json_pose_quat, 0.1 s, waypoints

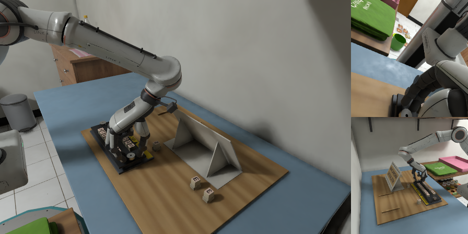R 493 -277 58, 1 1 -100, -94 33 0, 34, tips 21 39 177, 34 94 178, 9 94 178, -15 59 83, -32 59 76. Base. Camera 295 -808 511, 51 71 -49, 82 -58 0
{"arm": {"position": [0.493, -0.277, 0.058], "rotation": [0.005, -0.577, 0.816, 0.001], "gripper": 0.034, "thumb": [0.021, 0.039, 0.177], "index": [0.034, 0.094, 0.178], "middle": [0.009, 0.094, 0.178], "ring": [-0.015, 0.059, 0.083], "little": [-0.032, 0.059, 0.076]}, "base": [0.000, 0.000, 0.000]}

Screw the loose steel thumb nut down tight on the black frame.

{"arm": {"position": [0.492, -0.276, 0.059], "rotation": [0.001, -0.809, 0.588, 0.001], "index": [0.034, 0.093, 0.178], "ring": [-0.015, 0.058, 0.089], "little": [-0.030, 0.056, 0.082]}}
